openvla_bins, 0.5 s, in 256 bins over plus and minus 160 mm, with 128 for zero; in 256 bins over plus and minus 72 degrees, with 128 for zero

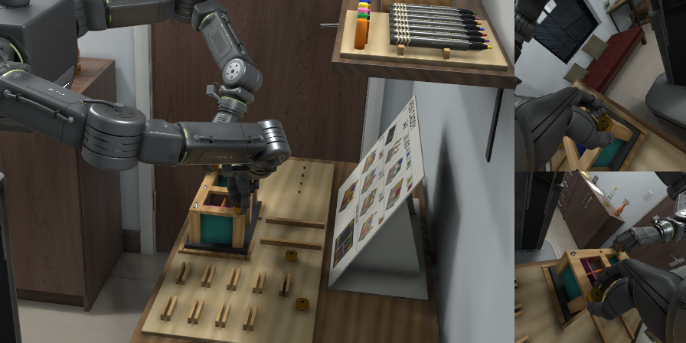R -34 67 1558, -4 90 44, -37 -43 82, 22, tips 13 21 104, 20 56 105, 5 55 105, -9 34 55, -18 33 50. L -96 -19 1728, -4 90 44, 47 -37 80, 31, tips 13 -18 105, 20 -61 106, 6 -61 105, -8 -33 56, -18 -33 50. Base. Camera 868, 4 -90 -44

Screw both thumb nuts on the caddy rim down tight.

127 128 128 126 153 140 11 129 140 125 127 121 126 127 121 126 128 128 124 129 128 125 128 128 128 128 128 128 98 128 128 128 128 128 128 128 128 128 128 128 128 128 128 128 128 128 128
